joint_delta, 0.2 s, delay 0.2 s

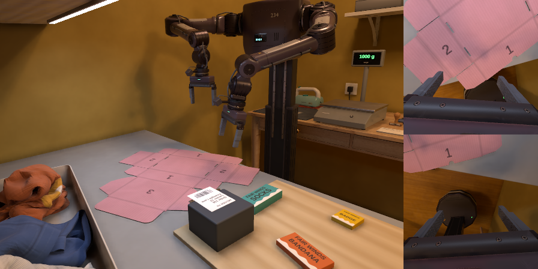R joints 94 54 -109 120 -75 -6 154, 390 -212 208, 0 0 -100, 0 -100 0, 110. L joints 71 16 -94 66 -61 -10 103, 552 13 107, 10 -20 -97, -55 -83 12, 110. Torso joints 861. Base. Camera 1464 525 442, -78 -55 -29, -56 83 -4

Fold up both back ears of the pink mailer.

R501501500501499501500500 L594514400456436625594500 B500500500
